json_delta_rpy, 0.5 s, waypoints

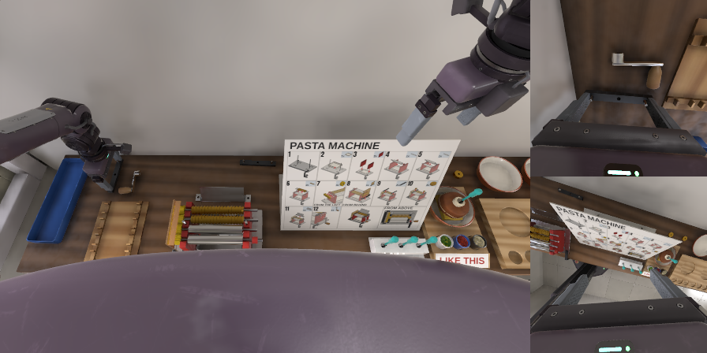R 377 -277 437, 0 0 -100, 34 -94 0, 110. L 507 497 31, 0 14 -99, -100 0 0, 101. Base. Head 0 63. Camera 120 1 767, 45 0 -89, 0 -100 0

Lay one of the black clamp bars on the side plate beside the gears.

{"right": {"position": {"x": -0.4, "y": 0.2, "z": 0.2}, "rotation": {"roll": 0.1, "pitch": 0.0, "yaw": 0.0}}, "left": {"position": {"x": -35.0, "y": -55.3, "z": 47.8}, "grip": 0.82}, "base": {"forward": 0.0, "left": -0.1, "turn_left": 0.0}}
